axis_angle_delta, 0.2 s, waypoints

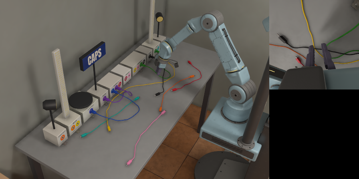R 577 -9 74, 18 17 -97, 69 -73 0, 19. Base. Camera -167 1444 1286, 41 -65 -64, -84 -54 1

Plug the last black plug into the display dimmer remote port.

position: -2.8 4.2 -0.4; rotation: -0.01 -0.01 1.00 8.5
base: 0.0 0.0 0.0
